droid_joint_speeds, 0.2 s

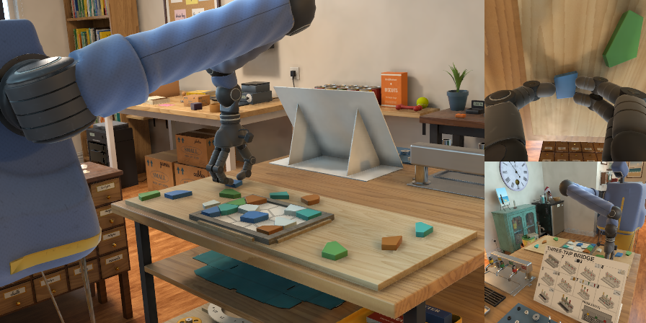R joints 106 4 -110 95 -70 15 -7, 708 154 866, -2 0 -100, -99 -12 2, 30, tips 0 -27 158, 15 25 160, -15 25 160. Torso joints 617. Camera -273 -1322 1341, 55 80 -23, 81 -58 -6

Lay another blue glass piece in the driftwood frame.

[0.00, 0.00, 0.00, 0.00, 0.00, 0.00, 0.00, 0.90, 0.000, 0.014, -0.008, 0.000, -0.021, -0.009, 0.000, -0.022, -0.009, 0.000]
